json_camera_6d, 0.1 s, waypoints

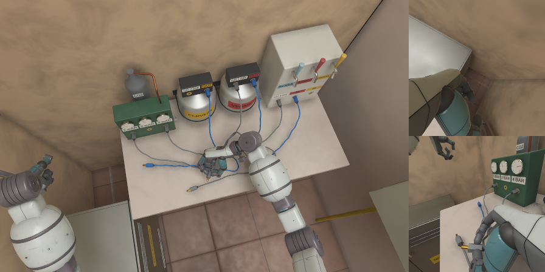R 16 169 1215, -28 84 48, -91 -39 16, 5, tips 23 36 135, 30 67 137, 8 55 82. L -555 105 969, 4 -54 84, 36 -78 -52, 16, tips 24 -32 133, 25 -84 135, 9 -54 93. Base. Camera 1243, 0 -37 -93
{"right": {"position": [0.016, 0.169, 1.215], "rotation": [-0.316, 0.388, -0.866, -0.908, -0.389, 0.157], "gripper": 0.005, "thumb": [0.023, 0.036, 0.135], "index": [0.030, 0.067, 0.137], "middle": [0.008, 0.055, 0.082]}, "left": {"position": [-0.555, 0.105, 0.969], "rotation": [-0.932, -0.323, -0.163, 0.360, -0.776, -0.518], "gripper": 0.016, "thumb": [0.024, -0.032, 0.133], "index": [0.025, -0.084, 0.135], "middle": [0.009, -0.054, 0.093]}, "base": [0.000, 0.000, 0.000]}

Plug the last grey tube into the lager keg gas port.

{"right": {"position": [0.018, 0.170, 1.214], "rotation": [-0.316, 0.388, -0.866, -0.908, -0.389, 0.157], "gripper": 0.000, "thumb": [0.025, 0.048, 0.129], "index": [0.030, 0.054, 0.129], "middle": [0.008, 0.056, 0.079]}, "left": {"position": [-0.554, 0.106, 0.969], "rotation": [-0.932, -0.321, -0.166, 0.360, -0.779, -0.514], "gripper": 0.017, "thumb": [0.024, -0.032, 0.133], "index": [0.025, -0.084, 0.135], "middle": [0.009, -0.054, 0.093]}, "base": [0.000, 0.001, -0.001]}
